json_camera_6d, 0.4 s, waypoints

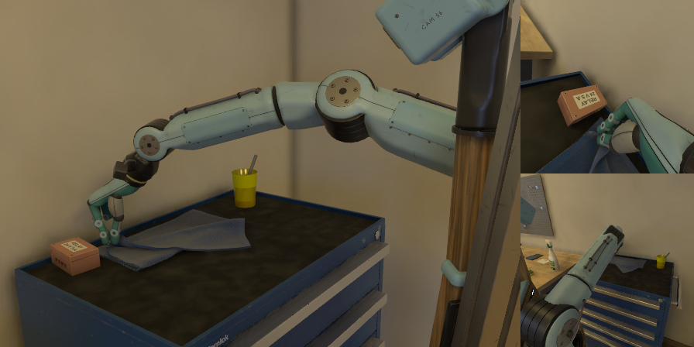R -314 132 1117, 1 97 26, -97 -5 24, 0, tips 16 37 126, 25 50 126, 5 49 124, -10 43 56, -22 42 51. Camera 449, -1 -97 -26
{"arm": {"position": [-0.314, 0.132, 1.117], "rotation": [-0.249, 0.250, -0.936, -0.968, -0.053, 0.244], "gripper": 0.000, "thumb": [0.016, 0.037, 0.126], "index": [0.025, 0.050, 0.126], "middle": [0.005, 0.049, 0.124], "ring": [-0.010, 0.043, 0.056], "little": [-0.022, 0.042, 0.051]}}

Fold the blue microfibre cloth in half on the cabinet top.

{"arm": {"position": [-0.318, 0.142, 1.115], "rotation": [-0.173, 0.252, -0.952, -0.985, -0.031, 0.171], "gripper": 0.000, "thumb": [0.020, 0.076, 0.106], "index": [0.018, 0.032, 0.117], "middle": [0.004, 0.035, 0.115], "ring": [-0.011, 0.043, 0.056], "little": [-0.021, 0.042, 0.051]}}
